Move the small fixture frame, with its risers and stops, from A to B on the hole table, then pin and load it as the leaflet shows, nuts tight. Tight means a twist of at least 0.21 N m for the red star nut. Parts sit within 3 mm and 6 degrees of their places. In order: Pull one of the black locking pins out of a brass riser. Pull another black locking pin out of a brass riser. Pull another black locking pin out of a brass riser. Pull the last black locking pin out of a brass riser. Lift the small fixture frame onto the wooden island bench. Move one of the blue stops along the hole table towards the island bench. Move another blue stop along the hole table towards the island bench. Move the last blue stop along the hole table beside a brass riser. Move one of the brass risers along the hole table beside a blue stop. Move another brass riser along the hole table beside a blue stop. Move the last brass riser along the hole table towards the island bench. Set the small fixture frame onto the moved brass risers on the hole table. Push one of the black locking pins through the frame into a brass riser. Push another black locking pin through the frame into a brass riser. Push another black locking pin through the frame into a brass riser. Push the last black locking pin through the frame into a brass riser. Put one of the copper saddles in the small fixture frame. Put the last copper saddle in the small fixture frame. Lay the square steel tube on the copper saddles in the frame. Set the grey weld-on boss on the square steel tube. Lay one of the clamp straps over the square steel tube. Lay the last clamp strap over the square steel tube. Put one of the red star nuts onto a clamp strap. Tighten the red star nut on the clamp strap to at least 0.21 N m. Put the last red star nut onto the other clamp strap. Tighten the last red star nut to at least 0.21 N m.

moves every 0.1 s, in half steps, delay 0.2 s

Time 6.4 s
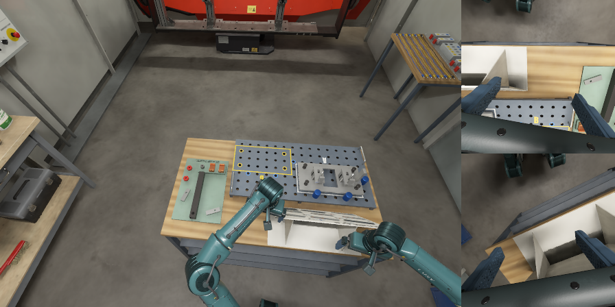C555 R608708292500600501405500532110e659666238 L528700323500600501405500531110e479665270

hold
R500496500 L500496500
R500484500e500484500 L500484500e500484500
R500466500e500466500 L500466500e500466500
R500452500e500454500 L500452500e500454500
R500444500e497452500 L500444500e504450499
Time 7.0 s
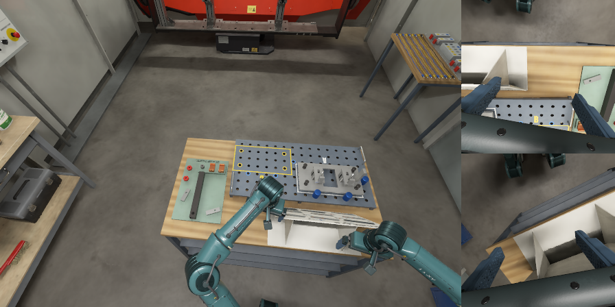C555 R608706292500600501405500532110e659665238 L528697323500600500405500531110e479664270

R500448500e497454500 L500448500e504452499
R500454500e500456500 L500454500e500456500
R500458500e500456500 L500458500e498458501
R500456500e500456500 L500458500e500456500
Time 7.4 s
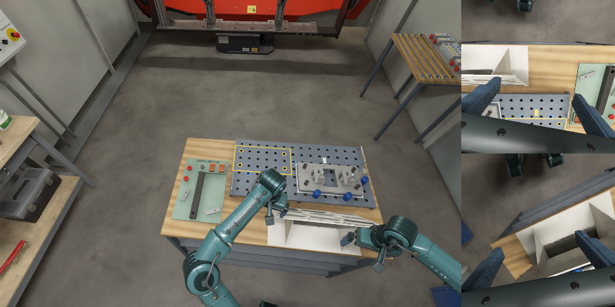C555 R608695292500600501405500532110e658656238 L528686323500600501405500531110e479654270

R500456500e500456500 L500458500e500456500
R500462500e501458502 L500462500e497458500
R500476500e504464502 L500474500e496466501
hold
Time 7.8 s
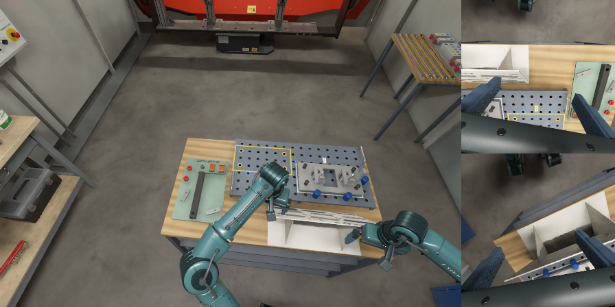C555 R608686292500600501405500532110e658646238 L528677323500600501405500531110e479645270

hold
R500500500
hold
hold
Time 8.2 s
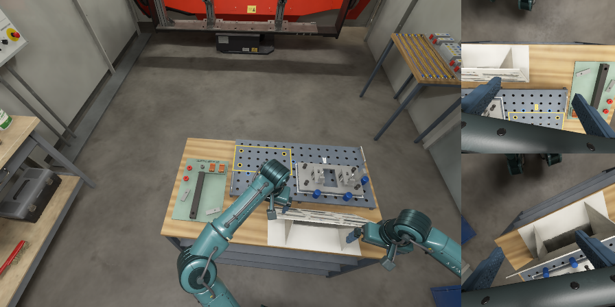C555 R608684292500600501405500532110e659642238 L528676323500600500405500531110e479640270

B500500501
B501501506
B501503513
B502506523
B503508532
